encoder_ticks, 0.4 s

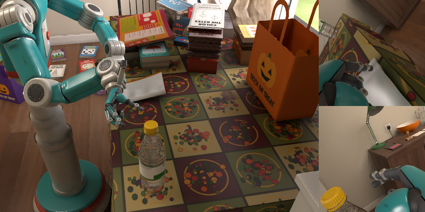R joints 21 42 8 94 145 88 -34, 336 -487 996, 65 -72 -24, -74 -67 0, 56, tips 10 -4 82, 14 65 83, 4 57 82, -7 26 44, -14 26 39. L joints 65 5 -93 73 78 -42 -27, 304 -114 794, 1 -1 -100, 0 100 -1, 41, tips 9 6 82, 14 -69 82, 4 -23 48, -6 -23 42, -13 -23 39. Torso joints 349. Camera 326 -1000 1432, 12 77 -63, 99 -16 -1
2290,2528,2135,3114,3692,3047,1666,56,10,-4,82,14,65,83,4,57,82,-7,26,44,-14,26,39,2787,2107,994,2881,2938,1574,1741,41,9,6,82,14,-69,82,4,-23,48,-6,-23,42,-13,-23,39,349

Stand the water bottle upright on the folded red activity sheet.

2298,2528,2132,3100,3692,3039,1669,58,10,0,82,16,66,83,4,63,83,-7,26,44,-14,26,39,2779,2108,993,2874,2940,1581,1729,44,9,8,81,14,-70,82,4,-23,48,-7,-22,42,-13,-23,39,349
